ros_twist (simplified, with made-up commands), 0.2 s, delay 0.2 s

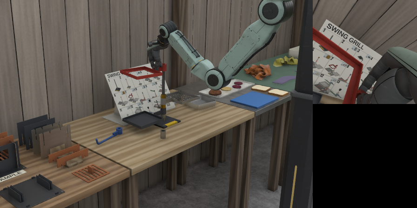R 730 -34 322, 2 -12 -99, 92 -39 7, 0, tips 18 45 147, 23 65 150, 8 54 75, -14 56 137. Base. Camera -634 1687 887, 58 -74 -33, -79 -62 0

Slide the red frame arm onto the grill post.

twist: {linear: {x: -0.023, y: 0.005, z: -0.047}, angular: {x: -0.01, y: -0.03, z: 0.45}}
gripper: {position: 0.000}
thumb: {thumb_x: 0.000, thumb_y: 0.000, thumb_z: 0.000}
index: {index_x: 0.000, index_y: 0.000, index_z: 0.000}
middle: {middle_x: 0.000, middle_y: 0.000, middle_z: 0.000}
ring: {ring_x: 0.000, ring_y: 0.000, ring_z: 0.000}
cmd_vel: {linear: {x: 0.000, y: 0.000}, angular: {z: 0.00}}
